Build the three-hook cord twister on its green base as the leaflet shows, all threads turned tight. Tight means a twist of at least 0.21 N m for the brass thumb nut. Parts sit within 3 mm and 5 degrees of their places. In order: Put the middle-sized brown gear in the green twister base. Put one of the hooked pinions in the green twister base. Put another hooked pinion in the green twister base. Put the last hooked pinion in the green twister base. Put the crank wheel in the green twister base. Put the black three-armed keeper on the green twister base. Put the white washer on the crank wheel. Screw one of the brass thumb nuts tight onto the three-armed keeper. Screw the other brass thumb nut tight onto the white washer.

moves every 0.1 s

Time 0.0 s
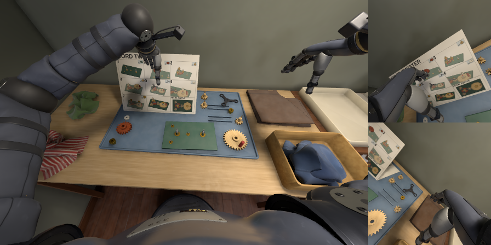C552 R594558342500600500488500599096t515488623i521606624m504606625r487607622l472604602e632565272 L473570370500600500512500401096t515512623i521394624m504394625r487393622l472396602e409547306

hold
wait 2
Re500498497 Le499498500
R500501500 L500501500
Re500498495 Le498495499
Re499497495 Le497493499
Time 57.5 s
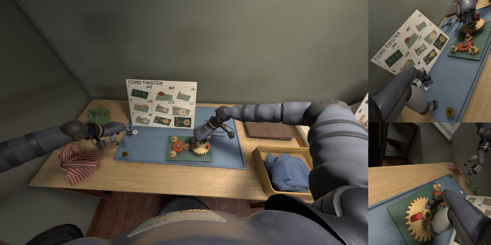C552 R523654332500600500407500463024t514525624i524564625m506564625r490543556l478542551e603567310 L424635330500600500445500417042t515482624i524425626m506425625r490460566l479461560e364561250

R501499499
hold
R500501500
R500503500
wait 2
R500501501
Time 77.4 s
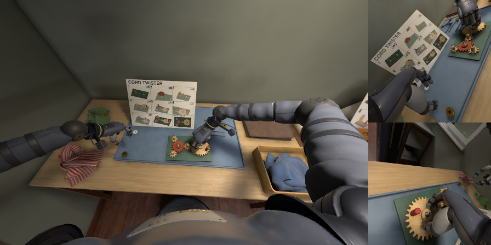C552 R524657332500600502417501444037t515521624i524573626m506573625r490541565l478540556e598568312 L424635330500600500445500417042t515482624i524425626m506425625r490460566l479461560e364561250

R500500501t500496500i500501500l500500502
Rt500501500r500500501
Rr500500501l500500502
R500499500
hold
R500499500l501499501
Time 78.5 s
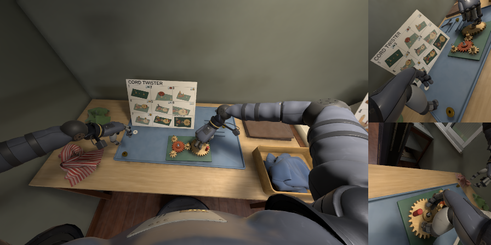C552 R528654330497600501417498444039t515520624i524573626m506573625r490540566l479539560e603567310 L424635330500600500445500417042t515482624i524425626m506425625r490460566l479461560e364561250

R514498492500500504500
R512500492499500503500
R511501493499500503500
R508502495
R504501497500500501500
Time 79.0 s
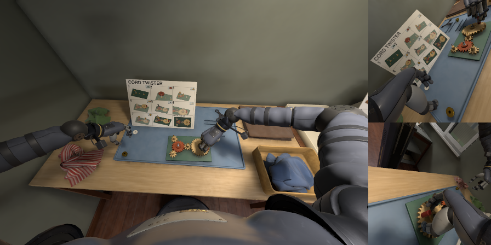C552 R533654327492600500418493444039t515520624i524573626m506573625r490540566l479539560e609568304 L424635330500600500445500417042t515482624i524425626m506425625r490460566l479461560e364561250

hold
hold
Rt500504500i500495500m500496500
R500500499m500495500
Rt500504500i500495500m500495500
Rt500504500i500494500m500495500
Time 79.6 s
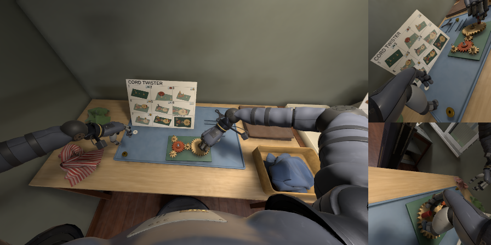C552 R533654326491600500418493444030t515524624i524569626m506569625r490540566l479539560e610568304 L424635330500600500445500417042t515482624i524425626m506425625r490460566l479461560e364561250

Ri500495500m500495500
Rt500504500i500494500m500495500
Rt500504500i500494500m500495500
Rt500504500i500494500m500495500
Rt500504500i500494500m500495500
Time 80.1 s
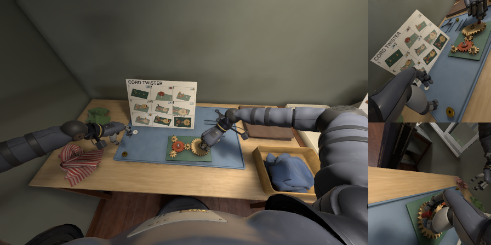C552 R533654326491600500418493444017t515529624i524560626m506561626r490540566l479539560e610568304 L424635330500600500445500417042t515482624i524425626m506425625r490460566l479461560e364561250

Rt500504500i500494500m500495500
Rt500504500m500499499
Rt500504500i500500499m500500499
Rt500504500
Rt500501500i499497499m500499500
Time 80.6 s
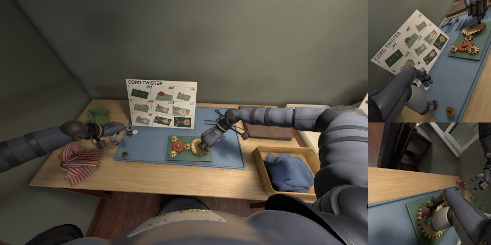C552 R533654326491600500418493444009t515535625i524557625m506560625r490540566l479539560e610568304 L424635330500600500445500417042t515482624i524425626m506425625r490460566l479461560e364561250

Rt500505498i499493498m500496498r500500499l500500499
Rt500509497i498490498m500493498r500500497l500500497
Rt501511496m500493497l501500497
Rr500500497
Rt501511496r500500497l501501498
Rl500500498
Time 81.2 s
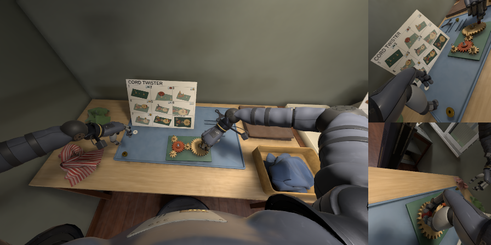C552 R533654326491600500418493444006t515535624i524554626m506558625r490540562l479540556e610568304 L424635330500600500445500417042t515482624i524425626m506425625r490460566l479461560e364561250

R500499501500499499500t501509498i499495498m500495498r500500497l500500498
R500498501500499498500t501508498r500500497l500500498
R499497500500499497500l500501498
R498496500500499496500t501510497i498494498r500501497l500501498
R498495500500500495500t501509497i499495498l500501498
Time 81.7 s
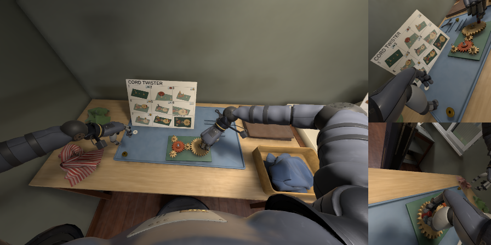C552 R533653327497600500418497442006t515535624i524553626m507558625r490540558l479540552e609566305 L424635330500600500445500417042t515482624i524425626m506425625r490460566l479461560e364561250

R498496500501499495500
R499498500500497497500r500501499l500501499
R501499501500496499500
R501499501500496500500
R501499501500496501500r500501499e497497503
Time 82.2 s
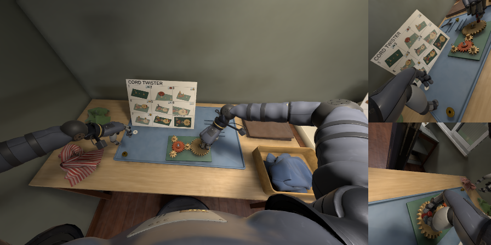C552 R533652327500600500422500438006t515535624i524553625m507558625r490541557l478541551e606565307 L424635330500600500445500417042t515482624i524425626m506425625r490460566l479461560e364561250

hold
R500499500500499500500
hold
hold
R501502500
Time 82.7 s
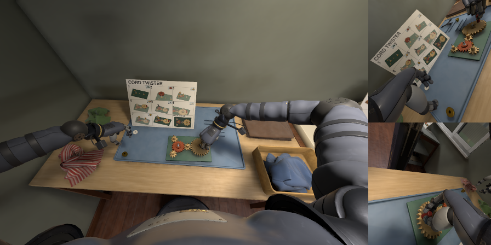C552 R533652327500600500423500436006t515535624i524553625m507558625r490542556l478541551e606564308 L424635330500600500445500417042t515482624i524425626m506425625r490460566l479461560e364561250

R500505500
R500506499
R500505499500501500500
R500504500
R500504500
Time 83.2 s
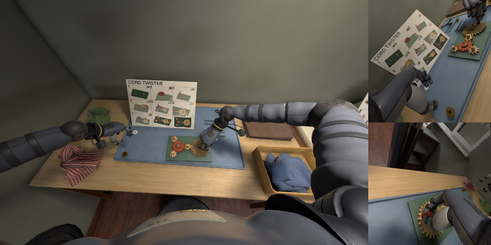C552 R533655327500600500422500437006t515535624i524553625m507558625r490542556l478541551e605566308 L424635330500600500445500417042t515482624i524425626m506425625r490460566l479461560e364561250

hold
R500501500
hold
hold
Rt502507498i499497499m499496498r500501500
Rt501502500i500499500m500499500
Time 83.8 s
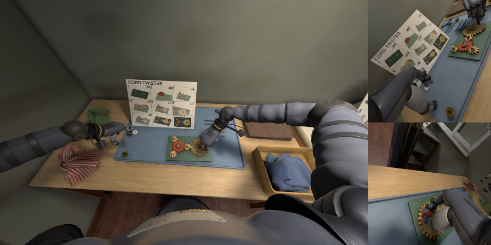C552 R533655327500600500422500437006t515535624i524553625m506558625r490542556l478541551e605566308 L424635330500600500445500417042t515482624i524425626m506425625r490460566l479461560e364561250

Rt500499500i500501500m500501500r500499500
Rt500498500i500502500m501502500r500499500
Rt500497500i500503500m500504500
Rt500496500i500504500m500504500
Rt500490500i500515500m500511500r500500503l500500503
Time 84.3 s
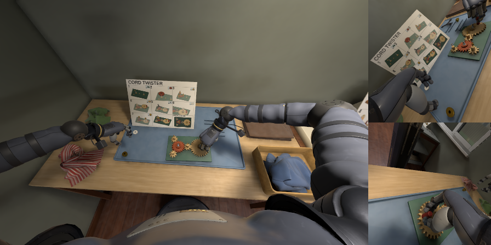C552 R533656327500600500422500437013t515531624i525556626m507562625r490542556l478541551e605566308 L424635330500600500445500417042t515482624i524425626m506425625r490460566l479461560e364561250

Rt500492500m500508500r500499504l500499503
Ri499511500r500499507l501498506
Rl500499503
Rr500500504l500500503
Rl500500502
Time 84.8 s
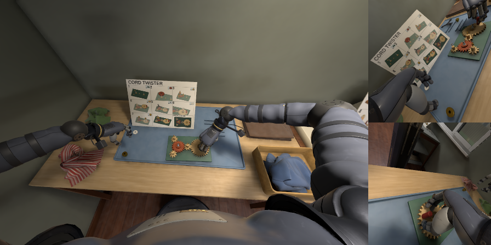C552 R533656327500600500422500437032t515523624i524571626m507570625r491541564l478540557e605566308 L424635330500600500445500417042t515482624i524425626m506425625r490460566l479461560e364561250

Rr499500502
R500499500
R500497500l500500501
R500488500r500500501
R500479499
R500476499l501499501
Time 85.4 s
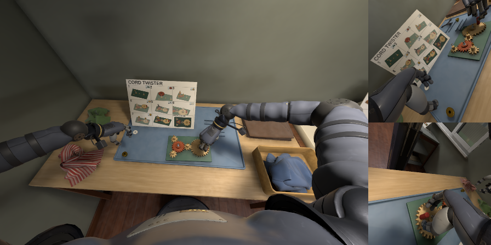C552 R533650327500600500422500437033t515523624i524571626m507570625r490540566l478540559e607564307 L424635330500600500445500417042t515482624i524425626m506425625r490460566l479461560e364561250

R500478500
R500487500
hold
hold
hold
R500500500t499496501i499505501m499496498
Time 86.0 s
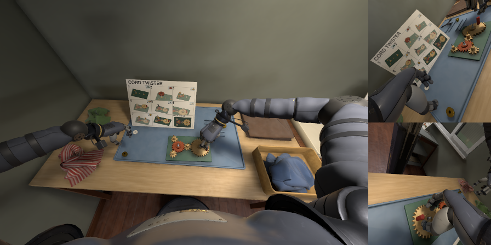C552 R533645327500600500422500437033t515523624i524571626m507570625r490540566l479539560e608561307 L424635330500600500445500417042t515482624i524425626m506425625r490460566l479461560e364561250

Rt499486502i497517502m499483486
Rt500474501i496526501m499477470
Rt500471498i495528497m500479456
Rt501478497i494518496m501490468
hold
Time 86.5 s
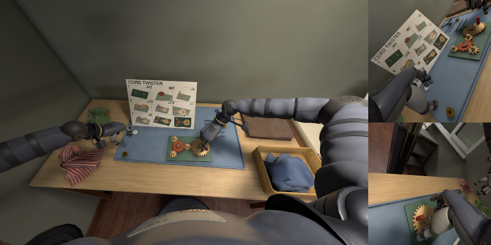C552 R533645327500600500422500437066t515492624i518602625m506543581r490540566l479539560e608562307 L424635330500600500445500417042t515482624i524425626m506425625r490460566l479461560e364561250

Rm500499494
Rm500500496
R501499501500501500500t500507501i500496501
R504497507500507500500t500515501i500489501e503496498
R509496515499514500500t500515499i500488501e508494494
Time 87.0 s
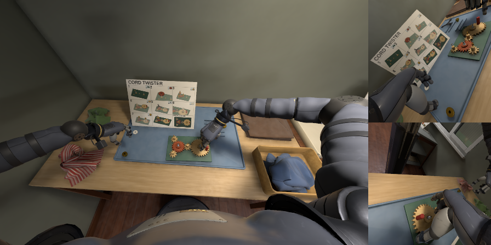C552 R533644328500600500420500441062t515495624i515600625m506543575r490540566l479539560e609561306 L424635330500600500445500417042t515482624i524425626m506425625r490460566l479461560e364561250

R516497526499524501500t500513493i500487495e513496489
R522499535499534501500t500512486i500487488e516499485
R525500539498539500500t500511485i500487483e516499484
R526500540498540500500t501512489i501490488e513496487
R525500541499540500500t500506495i501490494e510494490
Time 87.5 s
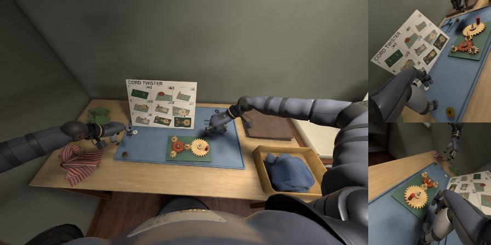C552 R545643347499600497400498499029t516516608i516577609m506543575r490540566l479539560e616559300 L424636330500600500445500417042t515482624i524425626m506425625r490460566l479461560e364561250

R525500542499540500500i500497499e505493496
R525500541498540500500t501504499i501496499
R525499541498540499500t500502499m500500499r500500499l500500499
R525500541498540499500r500500499l500501500
R524500541498540499500t500499500i500499500e483474519 Le500499500
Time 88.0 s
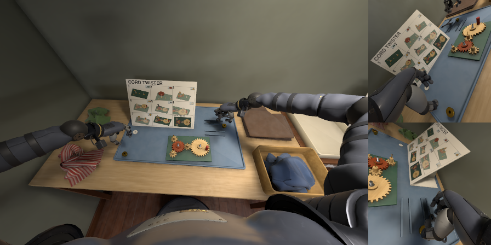C552 R559643370496600495428501569021t516522606i517571607m506543574r490540566l479539559e616553300 L424635330500600500445500417042t515482624i524425626m506425625r490460566l479461560e364561250

R520500536498535498500t500503500i500495499m500500498r500500498l500500499e475469524
R518499532499530498500t501501500i500499500m500501500r500500501l500499500e469469526
R518501530498528498500t501504499i501497499m500500499r500500499l500500499e469478523
R519504531498529498500t501500500i500502501m500500501r500500501l500500501e473493519
R519510531498530498500m500500501e478511517
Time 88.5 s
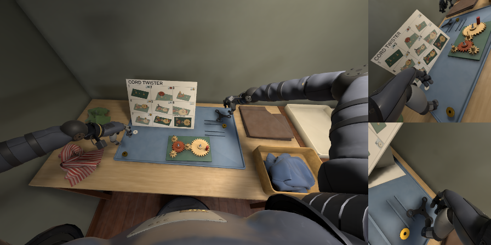C552 R570644388494600493481506598017t517524606i518568607m506543573r490540565l478539559e603543312 L424635330500600500445500417042t515482624i524425626m506425625r490460566l479461560e364561250

R516519526498524498500t500499501e484524512
R511528518499516498500l501500500e487531509 Le500502499
R505530509500509498500e490530505
R501524503500503499500e495525501
R500515500e498516499
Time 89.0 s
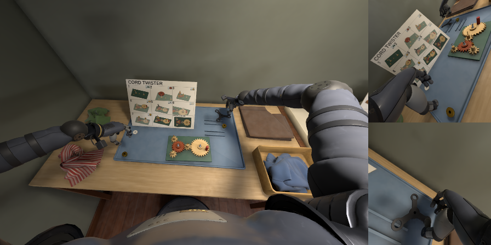C552 R575657396493600492508508599019t517523607i517570608m506544574r490540566l479539560e597557315 L424635330500600500445500417042t515482624i524425626m506425625r490460566l479461560e364562250

Re499506500
R500501500
hold
hold
hold
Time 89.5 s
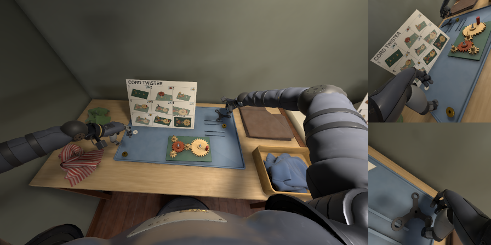C552 R575659396494600493508508599019t517523607i517570608m506544574r490540566l479539560e596559315 L424636330500600500445500417042t515482624i524425626m506425625r490460566l479461560e364562250

hold
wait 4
R497500500500500494500e496500502
R494501500499499488500e491503505
R490503500499498483500e486507507
R490507500499498480500e481511508
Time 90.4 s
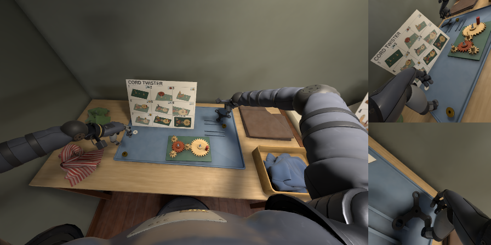C552 R573659396510599492508508599019t517523607i517570608m506544574r490540566l479539560e593560317 L424635330500600500445500417042t515482624i524425626m506425625r490460566l479461560e364562250

R496513500500499486500e486517504
R502520499e494523499
R506522498e498522496
R506520498e497517497
R504514498e497511499
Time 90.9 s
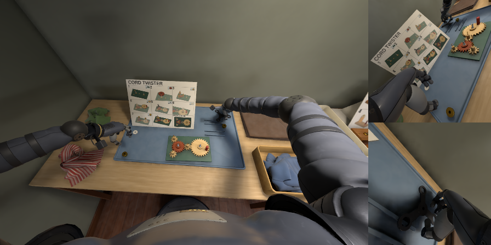C552 R574669395522597491508507599019t517523607i517570608m506544574r490540566l479539560e588571317 L424635330500600500445500417042t515482624i524425626m506425625r490460566l479461560e364562250

R501508499
R500503500
hold
hold
Rt500504500i500496501
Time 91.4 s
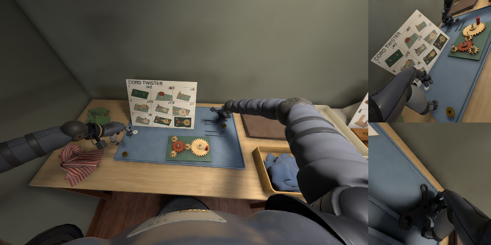C552 R575671395522597492508507599019t517523607i517570607m506544574r490540566l479539560e588572317 L424635330500600500445500417042t515482624i524425626m506425625r490460566l479461560e364562250

Rt500505500
Ri500495501
Rt500503500i500495500
Ri500495500
Rt501502500i501495500
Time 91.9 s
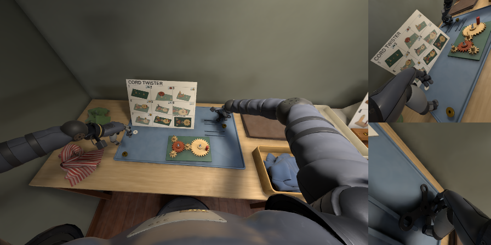C552 R575671395522597492508507599010t517529607i518563608m506544574r490540566l479539560e588572317 L424635330500600500445500417042t515482624i524425626m506425625r490460566l479461560e364562250

Rt501502500i501495500
Rt500503500i500495500
Rt500500499i500499500
R500502499t500502498i501497498m500500499r500500499l500500499
Rt500506497i501494497m500500497r500500497l500500497
Rt500508496i501493496
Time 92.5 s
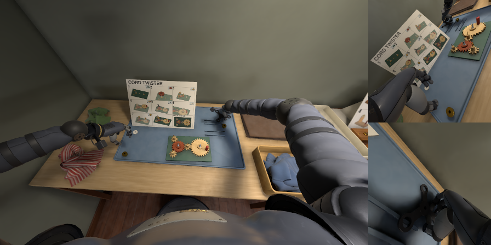C552 R574671395522597492508507599006t518531606i518560607m506544572r490540564l479539558e588572317 L424635330500600500445500417042t515482624i524425626m506425625r490460566l479461560e364562250

Rm500500497r500500497l501500497
Rt501508497i502491497m500500497r500500497l501501498
Rm500500497l501501498
Rt500507497m500500497r500500497l500500498
Ri501491496m500500497l500500498
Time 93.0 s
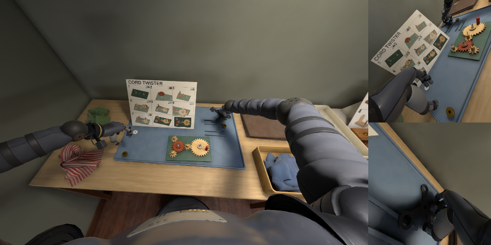C552 R575671395522597492508506600005t518532606i519560608m506544568r490540560l479540554e588572317 L424635330500600500445500417042t515482624i524425626m506425625r490460566l479461560e364562250

R500501499m500500497r500501497l500500498
R500498499
R501494500m500500497r500501498l500501498
R501491500t500504498i501493497m500501498r500501498
R500488500t500501499i501495497m500501498
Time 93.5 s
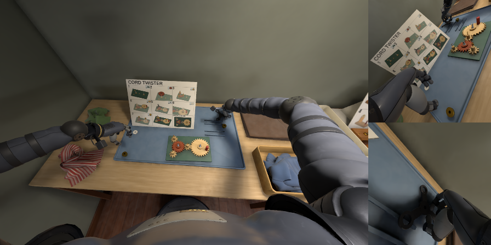C552 R575668395522597492508507599005t518532606i518560608m506544563r490541557l478541552e589570317 L424635330500600500445500417042t515482624i524425626m506425625r490460566l479461560e364562250

R500482500m500501500r499502499l500501500
R500475500r499501500
R500469500i501495498
R498467498
R493470492e512477496
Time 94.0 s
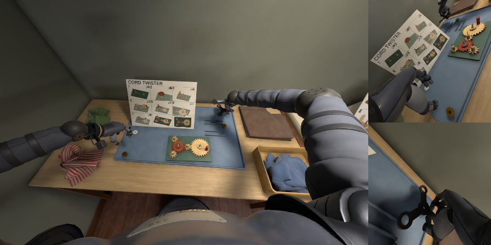C552 R574653394522597492508506600006t518532606i518560608m506545564r490542556l478542552e596562315 L424635330500600500445500417042t515482624i524425626m506425625r490460566l479461560e364562250

R486475484t499502499
R475487471500500500500i501494497
R466498460501499500500t499503499
R460502456t500504498i501493496
R459503456501500500500t500505498i501492496m500500499l500500499e497501502
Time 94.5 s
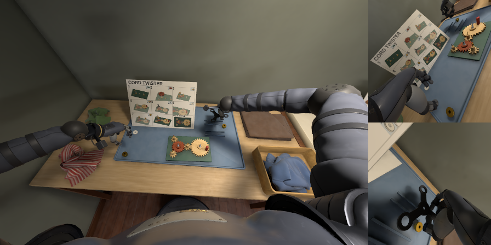C552 R557649375522597494507505600006t518532606i518560608m506545564r490542556l478542552e600557313 L424636330500600500445500417042t515482624i524425626m506425625r490460566l479461560e364562250

R456502457501499500500t501506497i502491495r500501499e490503506
R455501459501499500500t501507497e484505509
R453501461501499500500i502491495e477507512
R452500463501499500500t500507497e471508514
R450499465501499500500e467510514
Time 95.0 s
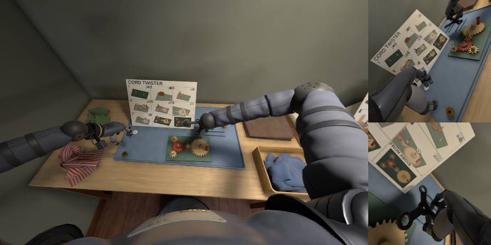C552 R531648354522598498505501600006t518532606i519560608m506545563r490543556l478542551e591559318 L424635330500600500445500417042t515482624i524425626m506425625r490460566l479461560e364562250

R449499466501499500500e462514513
R448498467501499500500t500505498i501492496e458514512
R449498467501499500500t500504498i501493496e454513510
R453498470501500500500t500505498i501492496e455512507
R460500474501500500500t500506497i502491495e459511504
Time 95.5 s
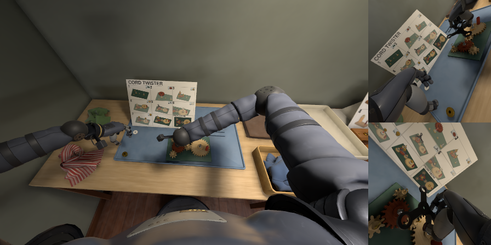C552 R504648336522598501504499600006t518532606i518560608m506545563r490543556l478542551e567566324 L424635330500600500445500417042t515482624i524425626m506425625r490460566l479461560e364562250

R474506483t500505497
R487511492t500504498i502493496
R496508497i501493496
R500503499t499501499i500495497
Rm500500501r500500501l501500501
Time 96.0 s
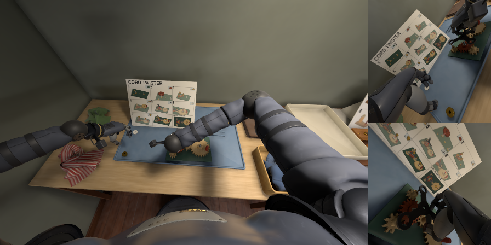C552 R498651333522598501504498600006t518532606i518560608m506545563r490543556l478542551e559570324 L424635330500600500445500417042t515482624i524425626m506425625r490460566l479461560e364562250

R500500500501499500500t500502499
hold
R500499500500500500500
hold
hold
hold
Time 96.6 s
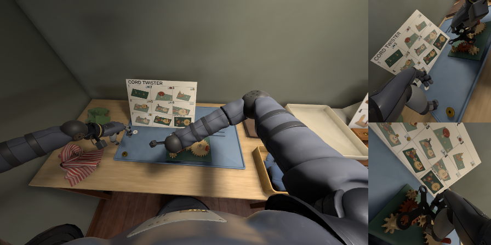C552 R498651333522598502503498600006t518532607i518560608m506545564r490543557l478542552e559570324 L424635330500600500445500417042t515482624i524425626m506425625r490460566l479461560e364562250

hold
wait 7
R500503500501497503500
R500506501501495506500
R501510500
R501513500
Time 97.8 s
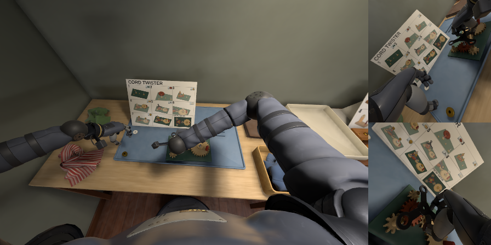C552 R498653333517599503499497600006t518532607i518560608m506545564r490543557l478542552e562572324 L424635330500600500445500417042t515482624i524425626m506425625r490460566l479461560e364562250

R500512500
R500507500501500501500
R500504500
R501504500500500500500
hold
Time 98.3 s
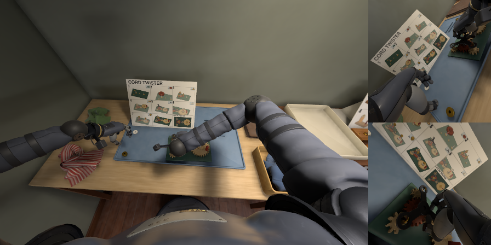C552 R498657333516599504499496600006t518532607i518560608m506545564r490543557l478542552e562574323 L424635330500600500445500417042t515482624i524425626m506425625r490460566l479461560e364562250

R500501500
hold
hold
R500504499
R500509499
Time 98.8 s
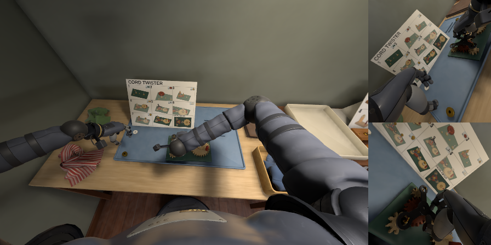C552 R498659333516599504499496600006t518532607i518560608m506545564r490543557l478542552e561575323 L424635330500600500445500417042t515482624i524425626m506425625r490460566l479461560e364562250

R500510500e497503499
R500507501
R500504500
hold
hold
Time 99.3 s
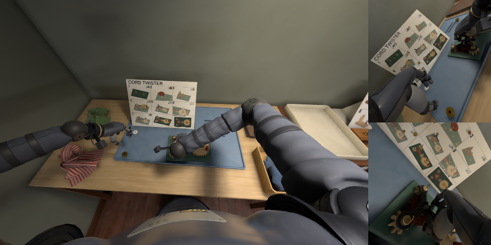C552 R498662333516599504499496600006t518532607i518560608m506545564r490543557l478542552e560577322 L424635330500600500445500417042t515482624i524425626m506425625r490460566l479461560e364562250

hold
Lt500501500i500498500
Lt500507501i498491501m500509497
Lt500518501i495480501m499524480
Lt500526500i495475499m500530459
Lt500523498i494480497m501521459
